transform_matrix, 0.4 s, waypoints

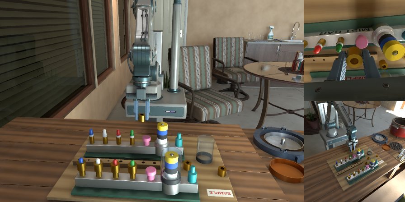R 568 19 965, 9 0 -100, -4 100 0, 27. Base. Camera 1330 114 1308, -94 -7 -34, -8 100 0
matrix: -0.995 -0.038 0.093 0.568 -0.038 0.999 0.001 0.019 -0.092 -0.002 -0.996 0.965; gripper: 0.027
base: 0.000 0.000 0.000

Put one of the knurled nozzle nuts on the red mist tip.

matrix: -0.995 -0.036 0.088 0.582 -0.036 0.999 0.003 -0.059 -0.088 0.000 -0.996 0.943; gripper: 0.023
